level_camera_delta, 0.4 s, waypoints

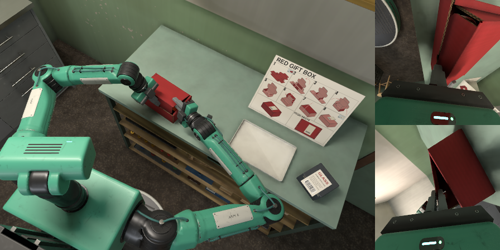R -6 954 619, -59 19 79, -16 92 -35, 6. L -87 963 613, 47 88 -6, 57 -26 78, 0. Base. Camera 1060, 5 88 46, 100 -5 0

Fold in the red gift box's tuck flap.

R498501499500499500495 L492471500492500512500 B500500500
